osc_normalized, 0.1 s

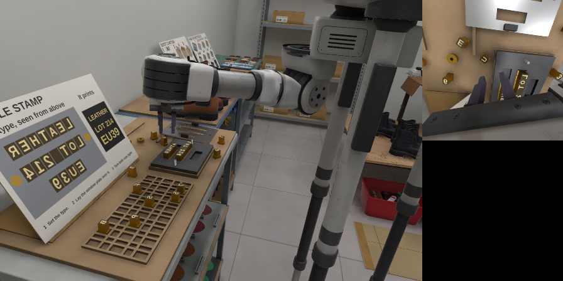R 655 -97 89, 0 0 -100, -94 -35 0, 30. Base. Camera 264 805 502, 23 -88 -42, -96 -28 6

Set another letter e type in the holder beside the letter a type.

[0.123, -0.092, -0.022, 0.000, 0.003, 0.275, 0.45, 0.000, 0.000, 0.000]
